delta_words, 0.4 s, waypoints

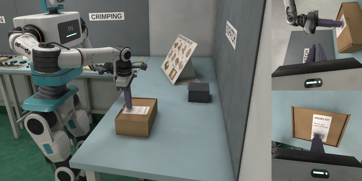R -54 468 961, 5 99 17, -23 17 -96, 0. L -28 357 1085, 57 -8 -82, -4 99 -13, 12. Base. Camera 564, -2 38 92, 100 5 0

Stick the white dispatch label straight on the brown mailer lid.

R right 5 up 25 near 14 tipaway 0 open 40 L right 0 tipaway 0 open 28 B500500500
